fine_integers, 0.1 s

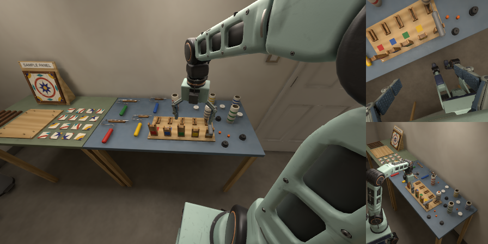R 388 187 289, 0 0 -100, 0 -100 0, 138. Base. Camera -2 150 675, 68 15 -71, 21 -98 0
38848,18737,28854,-31398,-2,-29,13800,0,0,0

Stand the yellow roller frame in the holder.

38943,18821,28788,-31415,0,-4,13800,1236,1588,0
